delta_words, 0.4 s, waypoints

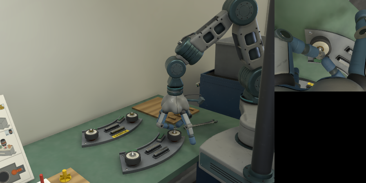R 128 529 1005, 0 100 0, -84 0 -54, 15, tips 0 -17 128, 103 0 153, 0 17 128, -102 0 153. Camera 582, -1 34 94, 100 4 0

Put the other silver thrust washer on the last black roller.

R down 3 tipaway 0 close 15t500501497i500500500m500495496r500500500
